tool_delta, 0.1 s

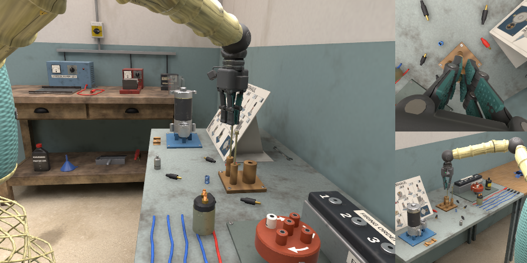R 104 192 799, 0 100 0, 79 0 61, 9. Base. Camera 392, 1 29 96, 100 -3 0

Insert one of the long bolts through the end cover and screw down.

R501500462500500500492 B500500500
